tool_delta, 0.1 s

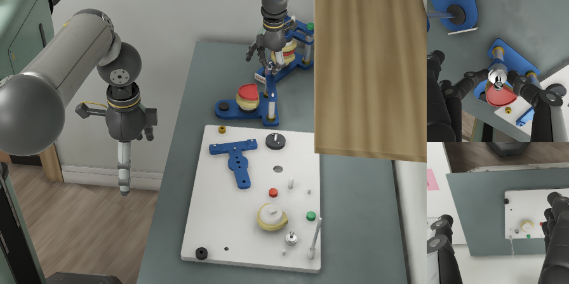R -163 844 822, 0 100 0, 9 0 100, 126, tips 0 -75 145, 23 74 147, 0 74 147, -23 74 147. L 168 1093 1454, 0 100 0, 56 0 -83, 21, tips 0 21 144, 23 -77 145, 0 -18 146, -23 -77 146. Base. Camera 1223, 0 70 72, 100 0 0

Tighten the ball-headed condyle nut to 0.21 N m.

R500500500500500500500 L500500500500500495498i500500500m500500500r500500499 B500500500
